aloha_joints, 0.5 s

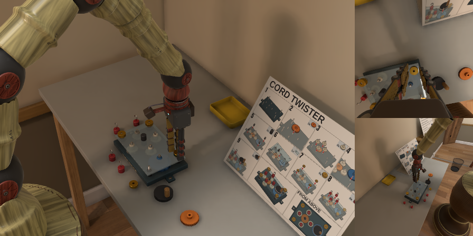R joints -16 17 36 94 0 32 25, 544 147 69, 1 1 -100, -16 -99 -1, 32. Torso joints 247. Base. Camera 42 -740 1034, 38 67 -64, 87 -50 -1
[-0.275, 0.289, 0.633, 1.648, 0.008, 0.555, 0.429, 0.24, 0.247, 0.000, 0.000, 0.000]

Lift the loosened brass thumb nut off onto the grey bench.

[-0.276, 0.288, 0.631, 1.649, 0.002, 0.557, 1.511, 0.24, 0.247, 0.000, 0.000, 0.000]
